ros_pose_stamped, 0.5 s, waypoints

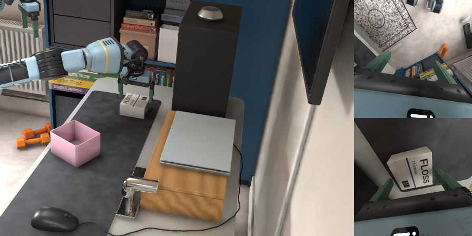R 686 -467 829, 13 13 -98, -68 73 1, 110. L 430 -41 997, 0 0 -100, 0 100 0, 110. Camera -185 -1831 1688, 54 68 -50, 81 -58 9
right_pose: {position: {x: 0.6857, y: -0.4673, z: 0.8293}, orientation: {x: -0.366, y: 0.926, z: 0.037, w: 0.084}}
right_gripper: {position: 0.1100}
left_pose: {position: {x: 0.4300, y: -0.0412, z: 0.9974}, orientation: {x: 0.000, y: -1.000, z: 0.000, w: 0.000}}
left_gripper: {position: 0.1100}

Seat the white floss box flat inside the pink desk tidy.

right_pose: {position: {x: 0.6856, y: -0.4673, z: 0.8207}, orientation: {x: -0.366, y: 0.926, z: 0.038, w: 0.084}}
left_pose: {position: {x: 0.4301, y: -0.0412, z: 0.9974}, orientation: {x: 0.000, y: -1.000, z: 0.000, w: 0.000}}
